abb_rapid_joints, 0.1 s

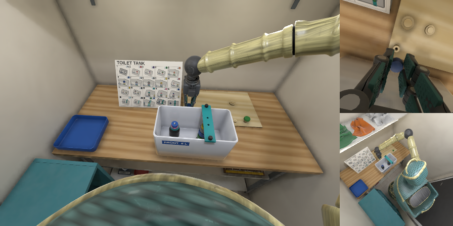R joints 116 16 55 103 111 60 63, 691 60 145, 0 0 -100, 18 -98 1, 20. Torso joints 676. Base. Camera 126 20 702, 63 17 -75, 26 -97 0
MoveAbsJ [115.8,15.7,54.9,102.8,111.1,59.9,63.4], vmax, fine, tool0;
g_MoveTo 20.3;
Set_torso [676.5];
Set_base [0.0,0.0,0.0];

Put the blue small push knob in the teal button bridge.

MoveAbsJ [119.2,17.0,57.2,103.2,114.6,63.6,61.8], vmax, fine, tool0;
g_MoveTo 10.5;
Set_base [-0.1,0.0,0.0];
